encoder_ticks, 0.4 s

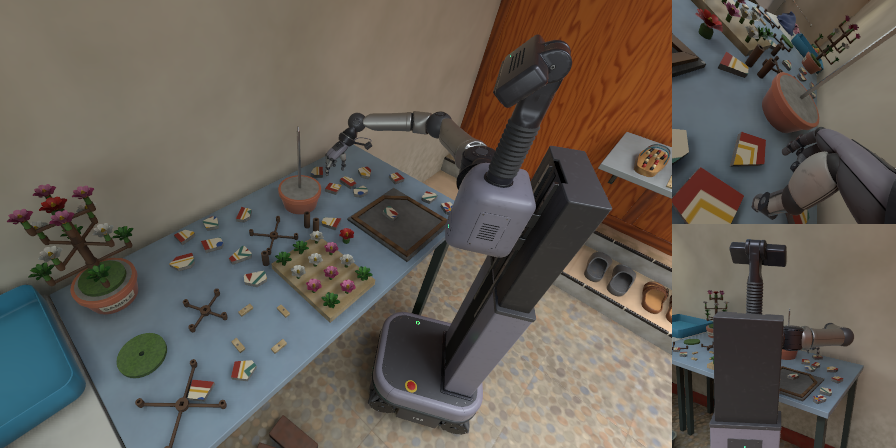R joints 82 70 91 77 -64 -56 -50, 539 -325 66, -1 0 -100, 68 74 -1, 39, tips 13 4 105, 12 75 105, 5 36 63, -8 34 55. Torso joints 726. Base. Camera 282 779 867, 15 -70 -69, -97 -26 5
2980,2842,3079,2925,1324,1407,1477,39,13,4,105,12,75,105,5,36,63,-8,34,55,726,0,0,2048

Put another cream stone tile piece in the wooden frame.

3039,2743,2992,2793,1156,1543,1876,39,13,4,105,12,75,105,5,36,62,-9,34,55,726,0,0,2048
